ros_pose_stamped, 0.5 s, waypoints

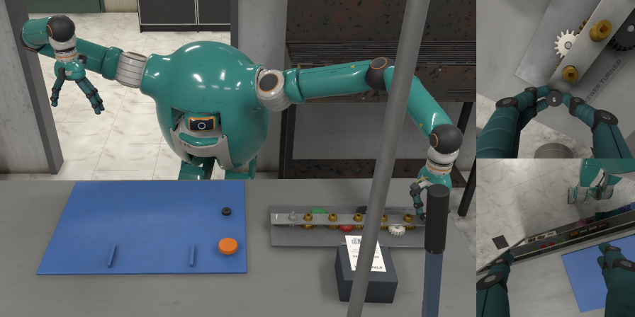R 301 -319 211, 0 0 -100, 0 100 0, 126, tips 0 -75 146, 12 74 147, -12 74 147. L 362 702 53, 0 0 -100, -73 -69 0, 18, tips 0 18 146, 12 -17 147, -12 -18 147. Base. Camera 1439 471 902, -80 -21 -56, -25 97 0
right_pose: {position: {x: 0.3009, y: -0.3190, z: 0.2107}, orientation: {x: 0.000, y: 1.000, z: -0.001, w: 0.002}}
right_gripper: {position: 0.1261}
right_thumb: {thumb_x: 0.0000, thumb_y: -0.0749, thumb_z: 0.1456}
right_index: {index_x: 0.0115, index_y: 0.0737, index_z: 0.1467}
right_middle: {middle_x: -0.0115, middle_y: 0.0737, middle_z: 0.1467}
left_pose: {position: {x: 0.3618, y: 0.7017, z: 0.0528}, orientation: {x: -0.918, y: 0.397, z: 0.002, w: 0.001}}
left_gripper: {position: 0.0179}
left_thumb: {thumb_x: 0.0000, thumb_y: 0.0178, thumb_z: 0.1456}
left_index: {index_x: 0.0115, index_y: -0.0166, index_z: 0.1465}
left_middle: {middle_x: -0.0115, middle_y: -0.0177, middle_z: 0.1471}
base: {forward: 0.0000, left: 0.0000, turn_left: 0.000}

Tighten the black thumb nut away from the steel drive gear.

right_pose: {position: {x: 0.3007, y: -0.3198, z: 0.2104}, orientation: {x: 0.000, y: 1.000, z: 0.000, w: 0.000}}
right_index: {index_x: 0.0115, index_y: 0.0736, index_z: 0.1468}
right_middle: {middle_x: -0.0115, middle_y: 0.0736, middle_z: 0.1468}
left_pose: {position: {x: 0.3624, y: 0.7017, z: 0.0635}, orientation: {x: -0.999, y: -0.036, z: -0.001, w: 0.003}}
left_gripper: {position: 0.0280}
left_thumb: {thumb_x: 0.0000, thumb_y: 0.0224, thumb_z: 0.1459}
left_index: {index_x: 0.0115, index_y: -0.0214, index_z: 0.1467}
left_middle: {middle_x: -0.0115, middle_y: -0.0223, middle_z: 0.1474}
base: {forward: 0.0002, left: -0.0002, turn_left: 0.000}
